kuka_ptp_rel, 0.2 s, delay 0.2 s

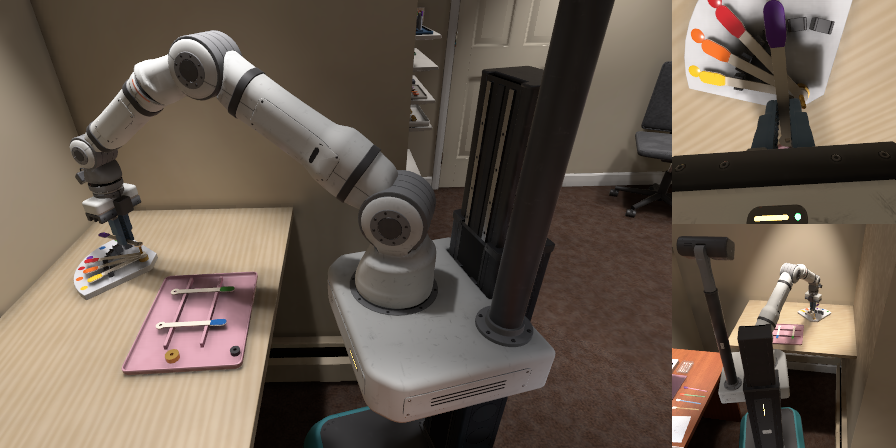R joints 34 51 74 0 56 4, 605 -366 92, -1 1 -100, -62 -78 0, 11. Torso joints 484. Base. Camera 302 566 615, -20 -84 -51, -97 24 -2

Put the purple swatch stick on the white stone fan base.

PTP_REL {A1 0.03, A2 1.18, A3 -1.16, A4 -0.33, A5 0.03, A6 -2.65}
GRIP(0.0)
